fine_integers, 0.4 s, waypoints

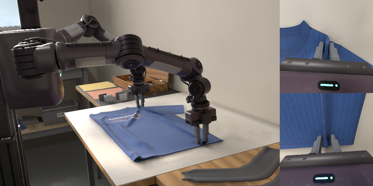R 641 -132 835, 1 0 -100, 97 23 1, 24. L 507 466 834, 0 0 -100, 98 22 0, 17. Base. Camera 238 -1248 1307, 15 96 -22, 98 -17 -8
64127,-13195,83452,19472,24599,95,2443,50738,46579,83420,19646,24512,-36,1656,0,0,0

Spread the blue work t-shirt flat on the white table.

64116,-13197,83076,19475,24598,74,1865,50698,46689,83091,19702,24564,-26,1092,5,-8,4
